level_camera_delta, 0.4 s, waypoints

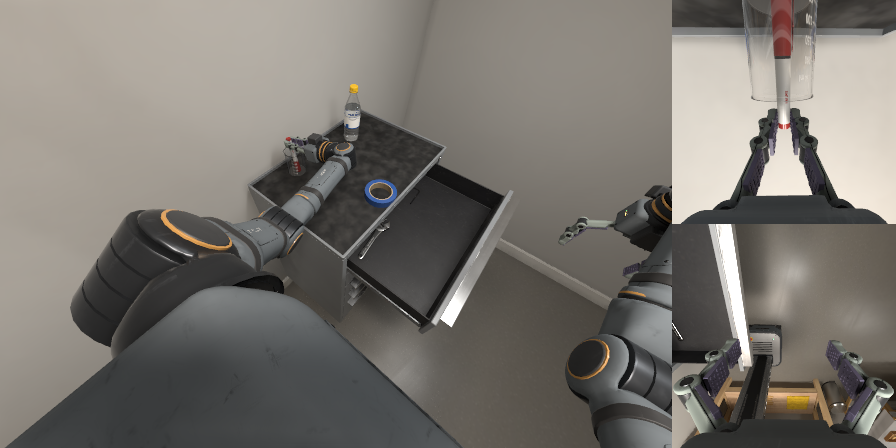R 547 455 230, 0 100 0, 76 0 -65, 106. L -153 507 694, -78 21 58, -60 0 -80, 15. Camera 1595, 0 82 57, 100 0 0

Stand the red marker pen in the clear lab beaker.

R500500500500500500501 L500500500500500500535
